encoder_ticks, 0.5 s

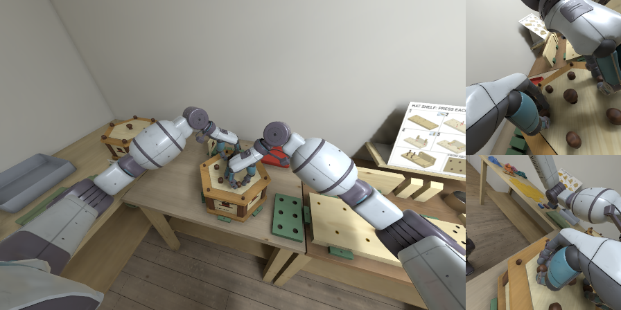R joints 65 27 -57 106 88 -80 -42, 540 75 176, -2 5 -100, -32 95 5, 17, tips 22 38 153, 34 75 155, 9 75 155. L joints 56 42 -39 102 75 -73 -24, 686 150 175, 3 -4 -100, -45 89 -5, 17, tips 21 -40 153, 34 -77 155, 9 -76 155. Torso joints 545. Base. Head 12 41. Camera 142 17 681, 73 15 -66, 21 -98 0
2791,2357,1398,3249,3052,1134,1566,17,22,38,153,34,75,155,9,75,155,2688,2525,1602,3204,2905,1218,1776,17,21,-40,153,34,-77,155,9,-76,155,545,0,0,2048,2183,2520

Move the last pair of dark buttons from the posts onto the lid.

2804,2364,1407,3268,3055,1130,1602,53,22,19,153,33,95,155,9,95,155,2698,2531,1608,3229,2901,1204,1814,45,21,-24,153,34,-89,154,9,-89,154,545,0,0,2048,2183,2520
